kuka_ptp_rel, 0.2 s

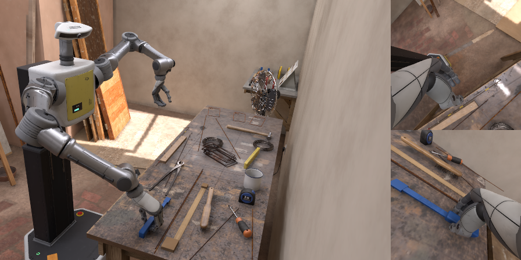R joints 75 69 -101 78 -94 27 -146, 701 -382 17, -5 7 -100, 100 0 -5, 19, tips 15 31 134, 24 66 135, 6 67 135, -11 66 131. L joints 95 117 -105 124 -81 73 20, 405 458 204, 64 -2 -77, 77 -3 64, 32, tips 15 -27 134, 25 -74 136, 7 -75 135, -11 -75 131. Torso joints 783. Base. Camera 1095 -1291 865, -25 88 -41, 95 31 9

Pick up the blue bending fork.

R: PTP_REL {A1 0.76, A2 0.78, A3 0.24, A4 0.86, A5 0.19, A6 0.88, A7 -0.09}
R: GRIP(3.9)
R: SET_index({index_x -0.5, index_y -1.3, index_z -0.3})
L: PTP_REL {A1 -0.01, A2 0.11, A3 -0.02, A4 0.03, A5 -0.01, A6 -0.02, A7 -0.08}
